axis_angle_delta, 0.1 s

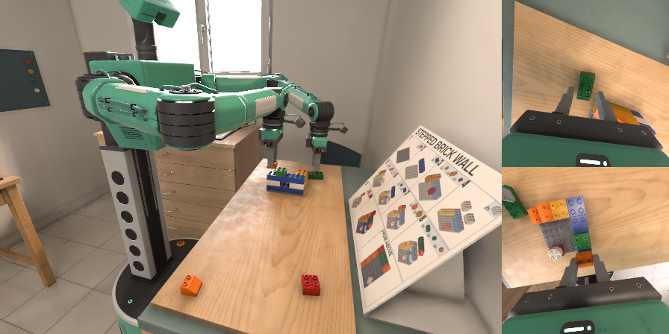R 531 -43 117, 0 0 -100, -3 -100 0, 31. L 672 106 61, 0 -1 -100, 17 -99 1, 44. Base. Camera 690 -795 406, -28 89 -37, 96 30 -1

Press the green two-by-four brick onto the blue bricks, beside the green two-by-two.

right position: 0.0 0.0 -1.0; rotation: -0.02 0.09 -1.00 0.4; gripper: 2.1
left position: 0.0 0.0 0.0
base: 0.0 0.0 0.0
